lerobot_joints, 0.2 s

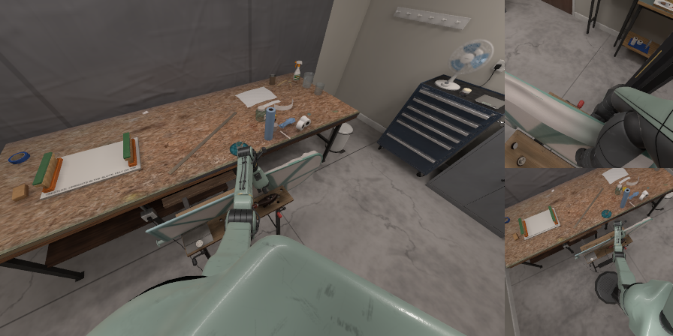R joints 61 37 57 -18 -98 151, 323 -599 973, 24 -41 -88, -82 40 -41, 38, tips 20 36 149, 27 77 150, 5 109 150, -16 78 146. Torso joints 824. Base. Head -60 50. Camera 69 -67 1799, 32 -55 -77, -86 -51 0
{"j1.pos": 60.9, "j2.pos": 36.6, "j3.pos": 57.3, "j4.pos": -18.0, "j5.pos": -97.9, "j6.pos": 151.4, "grip.pos": 33, "thumb_x.pos": 20.0, "thumb_y.pos": 36.0, "thumb_z.pos": 149.0, "index_x.pos": 27.3, "index_y.pos": 77.1, "index_z.pos": 150.1, "middle_x.pos": 5.4, "middle_y.pos": 109.5, "middle_z.pos": 149.8, "ring_x.pos": -16.1, "ring_y.pos": 77.9, "ring_z.pos": 145.6, "t1.pos": 823.8, "forward.pos": 0.0, "left.pos": 0.0, "turn_left.pos": 0.0, "pan.pos": -59.6, "tilt.pos": 50.3}

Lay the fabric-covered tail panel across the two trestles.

{"j1.pos": 61.2, "j2.pos": 36.3, "j3.pos": 57.7, "j4.pos": -18.0, "j5.pos": -98.7, "j6.pos": 151.1, "grip.pos": 21, "thumb_x.pos": 20.5, "thumb_y.pos": 47.9, "thumb_z.pos": 145.0, "index_x.pos": 26.8, "index_y.pos": 70.3, "index_z.pos": 148.2, "middle_x.pos": 5.4, "middle_y.pos": 101.5, "middle_z.pos": 149.8, "ring_x.pos": -16.1, "ring_y.pos": 87.1, "ring_z.pos": 145.6, "t1.pos": 823.8, "forward.pos": 0.1, "left.pos": 0.0, "turn_left.pos": 0.0, "pan.pos": -59.5, "tilt.pos": 50.3}
